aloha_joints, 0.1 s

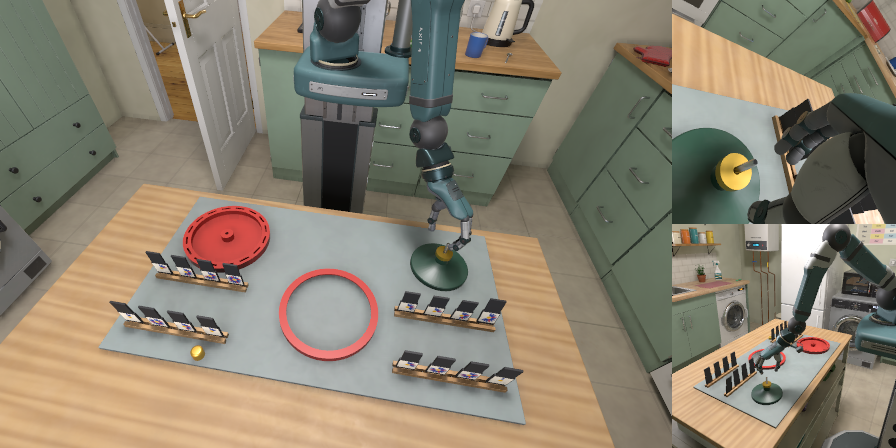R joints -38 44 121 -24 -10, 459 322 929, 10 -5 -99, 69 72 3, 50, tips 15 14 124, 21 79 125, 4 80 125. Torso joints 764. Base. Camera 1002 129 1479, -69 -7 -72, -15 99 5
[-0.661, 0.765, 2.106, -0.416, -0.176, 0.52, 0.015, 0.014, 0.124, 0.021, 0.079, 0.125, 0.004, 0.080, 0.125, 0.764, 0.000, 0.000, 0.000]

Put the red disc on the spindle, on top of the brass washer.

[-0.574, 0.728, 2.201, -0.465, -0.167, 0.50, 0.015, 0.015, 0.124, 0.021, 0.078, 0.125, 0.004, 0.079, 0.125, 0.764, 0.000, 0.000, 0.000]
